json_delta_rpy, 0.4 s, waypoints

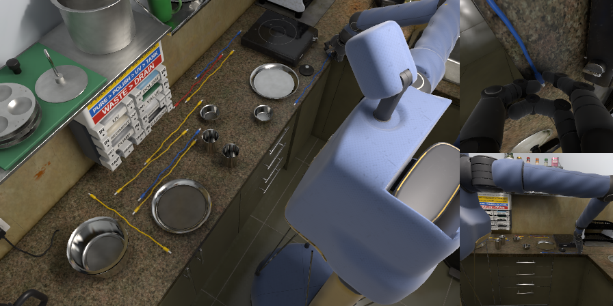R 601 -903 16, 33 -33 -89, 87 -25 42, 0, tips 0 -3 162, 15 20 178, -15 -26 119. Base. Camera -76 688 1502, 37 -41 -83, -74 -67 0

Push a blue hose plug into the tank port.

{"arm": {"position": {"x": -2.2, "y": 0.3, "z": -3.5}, "rotation": {"roll": 0.0, "pitch": 0.7, "yaw": 0.1}, "thumb": {"thumb_x": 0.0, "thumb_y": 0.1, "thumb_z": 0.1}, "index": {"index_x": 0.0, "index_y": -18.1, "index_z": -5.6}, "middle": {"middle_x": 0.0, "middle_y": -0.1, "middle_z": -0.2}}}
